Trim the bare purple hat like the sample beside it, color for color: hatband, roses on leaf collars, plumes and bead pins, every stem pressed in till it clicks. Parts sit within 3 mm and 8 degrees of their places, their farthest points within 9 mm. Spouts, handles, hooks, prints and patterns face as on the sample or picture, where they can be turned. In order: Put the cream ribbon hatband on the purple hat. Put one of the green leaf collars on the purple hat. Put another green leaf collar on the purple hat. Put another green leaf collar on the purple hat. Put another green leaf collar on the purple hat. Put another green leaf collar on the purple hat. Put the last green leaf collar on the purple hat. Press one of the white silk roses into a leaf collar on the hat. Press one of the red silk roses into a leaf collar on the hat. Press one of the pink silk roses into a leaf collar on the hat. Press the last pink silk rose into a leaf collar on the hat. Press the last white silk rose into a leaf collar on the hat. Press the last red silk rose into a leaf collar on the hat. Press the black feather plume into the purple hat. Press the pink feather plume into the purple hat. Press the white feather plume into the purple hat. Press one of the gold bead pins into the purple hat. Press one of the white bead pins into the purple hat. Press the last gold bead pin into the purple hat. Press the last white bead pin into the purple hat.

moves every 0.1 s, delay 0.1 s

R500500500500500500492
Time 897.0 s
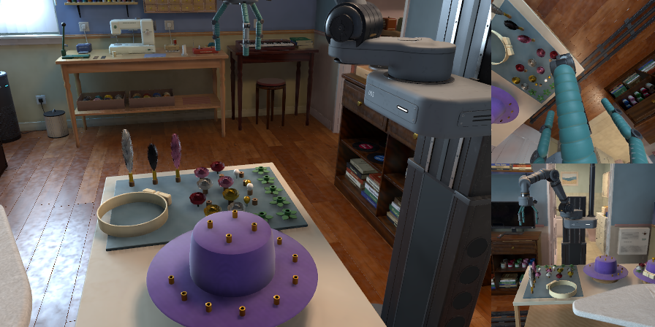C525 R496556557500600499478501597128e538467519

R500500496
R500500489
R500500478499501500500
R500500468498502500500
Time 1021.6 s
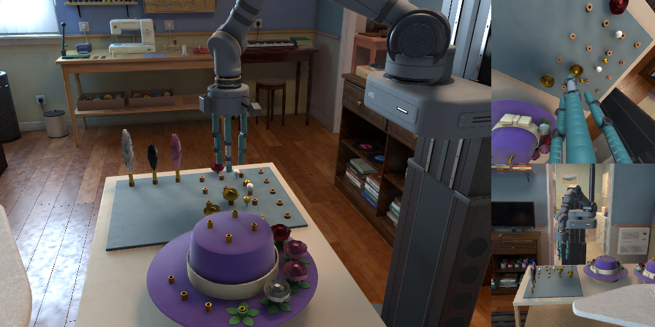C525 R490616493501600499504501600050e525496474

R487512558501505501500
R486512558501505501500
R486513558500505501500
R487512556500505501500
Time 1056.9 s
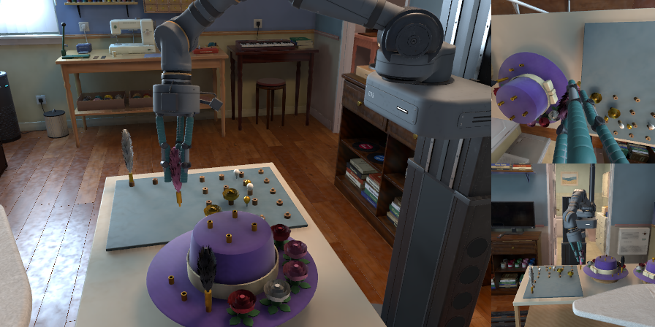C525 R464606448500596473415514551026e513503460

R510488442498485499500
R510488442498484499500
R510489442497484500500
R510490442497485500500
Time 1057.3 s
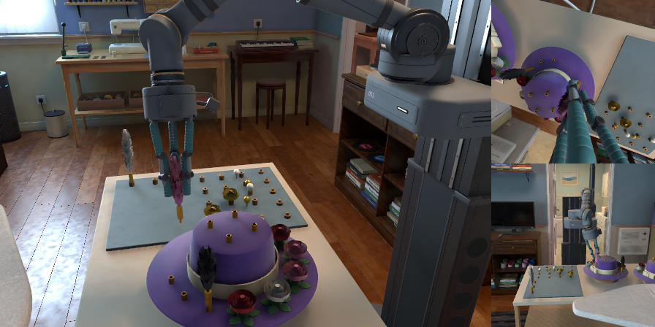C525 R468601423508596472406516529026e514501446

R510493445497486499500e501508472
R509498450497487499500e500512475
R507504459497489500500e499515479
R505510468497492500500e498516484
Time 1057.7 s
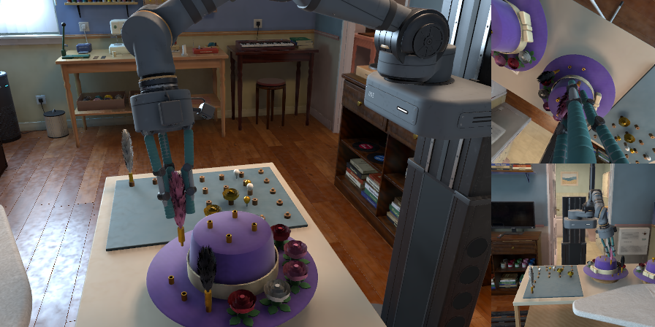C525 R473598399515595472402518507026e514504433

R504517477498494500500
R502523486
R500521494499499501500
R499515498
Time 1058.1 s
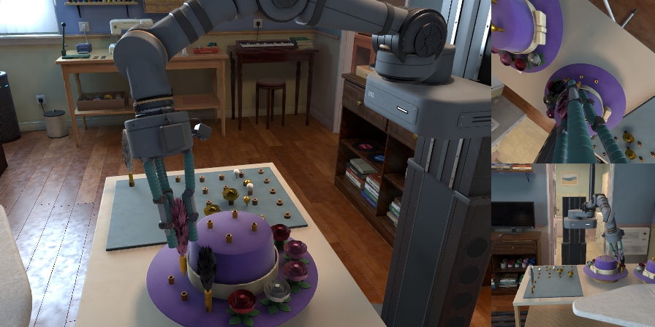C525 R475605388519594471402518497026e513512427

R500507500
hold
hold
R499504501501500499500
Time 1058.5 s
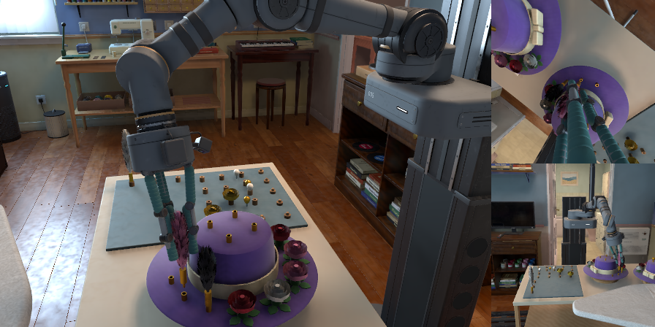C525 R475609387518594470402517496026e512514426

R499508502
R498510501
R499509500
R500508500
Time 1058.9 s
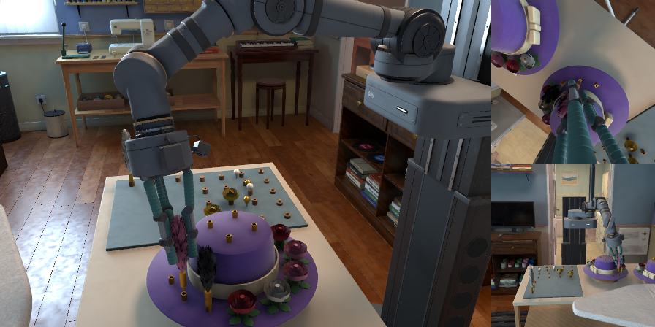C525 R474612388519594471402519496025e511516427

R500507500
hold
R500501500501500500500
R500500500
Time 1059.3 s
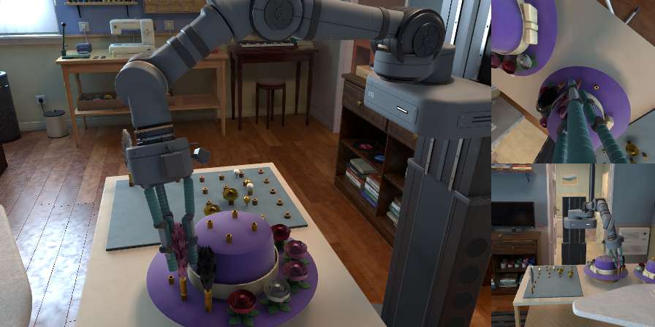C525 R474615388519594471402518496025e511518426

hold
R500501500
R500504500
R500508500
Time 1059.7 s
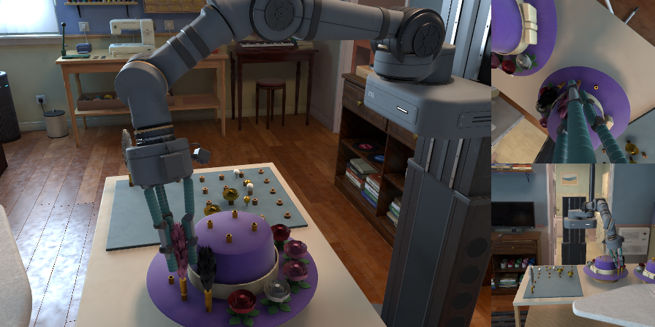C525 R474615388518594472402518497025e511519426

R500510500
R501513501
R500514501
hold
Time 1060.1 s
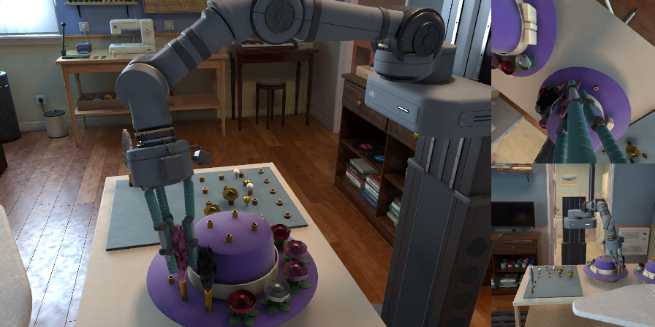C525 R474616388518594471402518497025e510520426

hold
R500507501
R500501501501500500517
R500500501
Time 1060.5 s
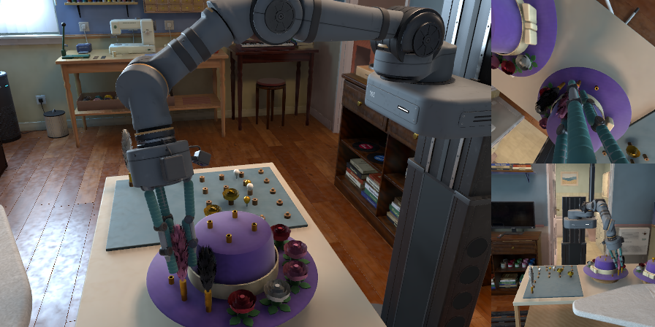C525 R474616388518594471402518496025e510520426

hold
hold
hold
hold
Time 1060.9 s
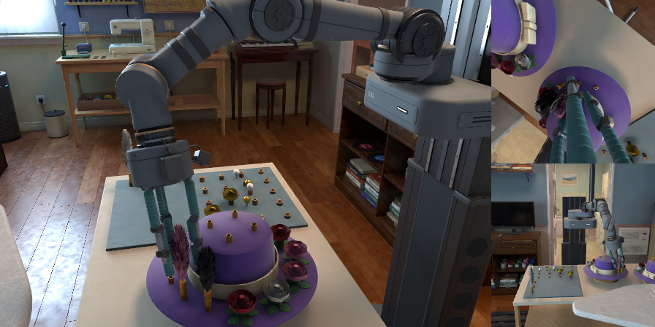C525 R474616388518594472402518497043e510519426

hold
hold
R501494500
R500486500
R500474501
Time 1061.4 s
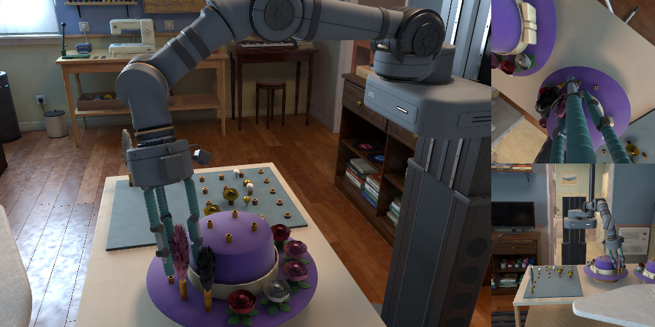C525 R474615388518594472402518497043e511518426

R500463502
R498452506501500500500
R496445511
R492445520502501501500e506471513
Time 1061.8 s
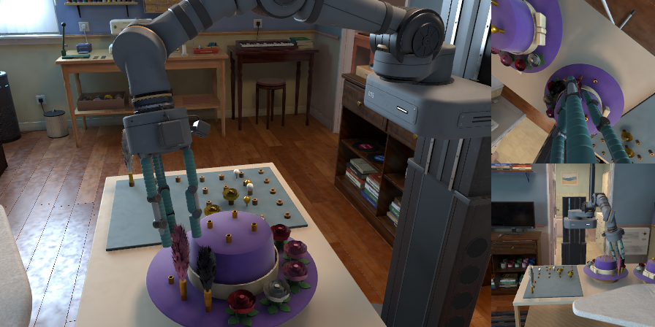C525 R474599389517594472402517497043e513507428

R489450529503502502500e506475516
R484462539504503504500
R479475549505503505500
R476491555505504505500
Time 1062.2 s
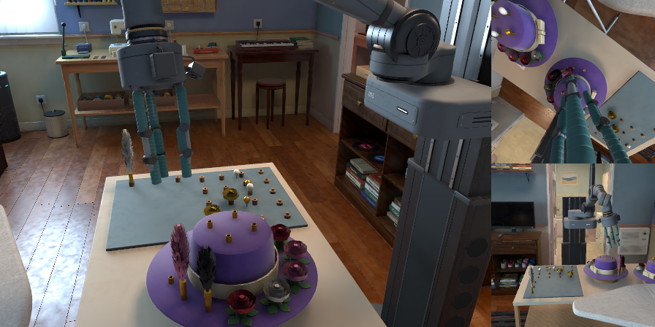C525 R469578401512596475401513500043e516495435

R474502557505504505500
R475508557505504506500
R475509557506504506500
R476509556506504506500e495506521
